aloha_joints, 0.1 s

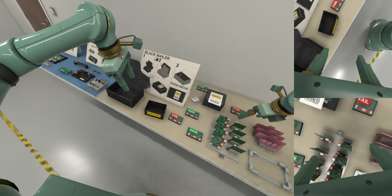R joints 67 61 -73 83 97 -75 28, 546 -410 168, 33 8 -94, 25 -97 0, 110. L joints 90 48 -71 111 128 -109 7, 447 168 356, 15 -25 -96, -99 1 -16, 60. Torso joints 444. Base. Camera 112 17 633, 68 16 -72, 23 -97 0
[1.566, 0.834, -1.235, 1.944, 2.232, -1.906, 0.127, 0.55, 1.170, 1.060, -1.267, 1.442, 1.689, -1.303, 0.482, 1.00, 0.444, 0.000, 0.000, 0.000]

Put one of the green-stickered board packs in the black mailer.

[1.566, 0.833, -1.235, 1.944, 2.232, -1.906, 0.129, 0.55, 1.169, 1.060, -1.267, 1.440, 1.690, -1.302, 0.480, 1.00, 0.444, 0.020, 0.008, 0.002]
